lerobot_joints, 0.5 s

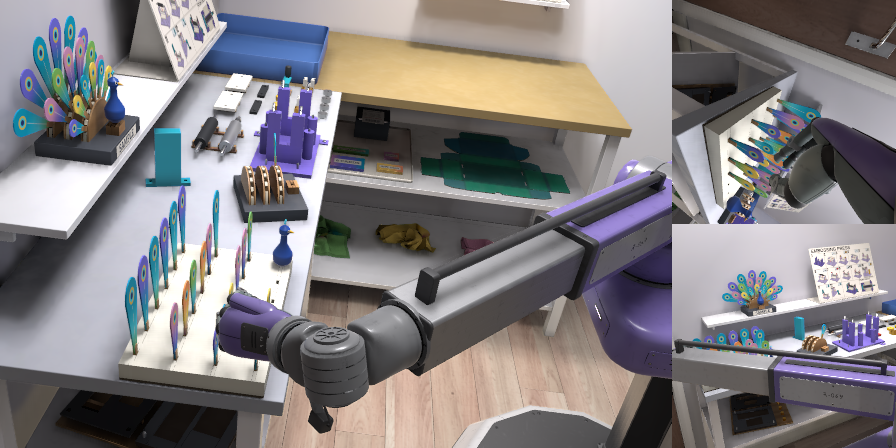R joints -45 92 296 -70 -96 9, 705 374 90, -1 -93 -36, 100 3 -9, 16, tips 15 32 122, 24 63 123, 6 63 123, -9 31 78, -18 32 70. Torso joints 493. Base. Camera 611 1123 698, 1 -86 -51, -99 -7 11
{"j1.pos": -45.2, "j2.pos": 91.7, "j3.pos": 296.0, "j4.pos": -70.1, "j5.pos": -96.2, "j6.pos": 9.3, "grip.pos": 17, "thumb_x.pos": 15.4, "thumb_y.pos": 32.0, "thumb_z.pos": 122.2, "index_x.pos": 24.0, "index_y.pos": 62.6, "index_z.pos": 122.9, "middle_x.pos": 6.0, "middle_y.pos": 62.8, "middle_z.pos": 122.6, "ring_x.pos": -8.7, "ring_y.pos": 31.4, "ring_z.pos": 78.2, "little_x.pos": -18.3, "little_y.pos": 32.5, "little_z.pos": 70.2, "t1.pos": 493.4, "forward.pos": 0.0, "left.pos": 0.0, "turn_left.pos": 0.0}

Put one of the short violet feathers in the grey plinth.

{"j1.pos": -45.4, "j2.pos": 88.0, "j3.pos": 296.9, "j4.pos": -70.6, "j5.pos": -95.4, "j6.pos": 12.3, "grip.pos": 0, "thumb_x.pos": 15.5, "thumb_y.pos": 40.6, "thumb_z.pos": 122.2, "index_x.pos": 24.0, "index_y.pos": 52.7, "index_z.pos": 120.9, "middle_x.pos": 6.0, "middle_y.pos": 54.5, "middle_z.pos": 122.9, "ring_x.pos": -8.7, "ring_y.pos": 31.3, "ring_z.pos": 77.7, "little_x.pos": -18.1, "little_y.pos": 32.7, "little_z.pos": 70.9, "t1.pos": 493.4, "forward.pos": 0.1, "left.pos": 0.0, "turn_left.pos": 0.0}
